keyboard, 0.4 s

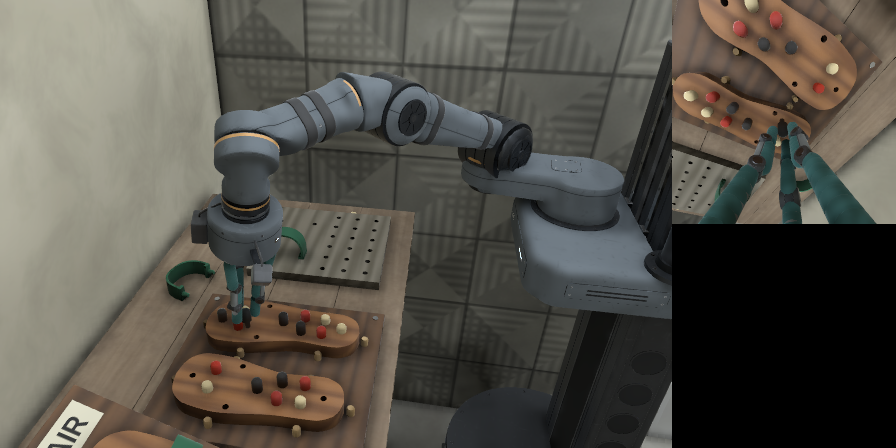R -146 568 651, -12 98 12, -44 6 -89, 19. Camera 648, 0 54 84, 100 0 0

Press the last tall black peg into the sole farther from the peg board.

> a47 f6 s56 i3 q33 j4 x2
